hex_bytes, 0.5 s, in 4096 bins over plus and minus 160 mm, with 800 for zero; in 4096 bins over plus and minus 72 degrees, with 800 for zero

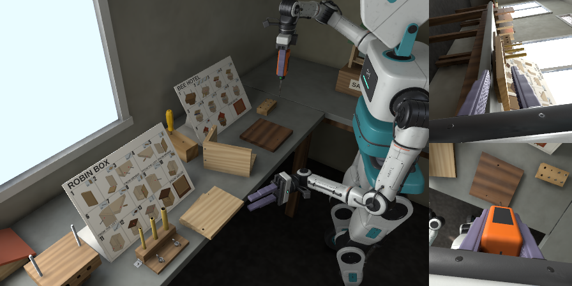R 282 649 1354, 0 100 0, 39 0 92, 42. L 128 956 883, -86 0 -51, 0 -100 0, 41. Base. Camera 985, -1 61 79, 100 1 0

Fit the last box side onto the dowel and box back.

800800800800800800C017FA7E794F7F1801807BA7800800800
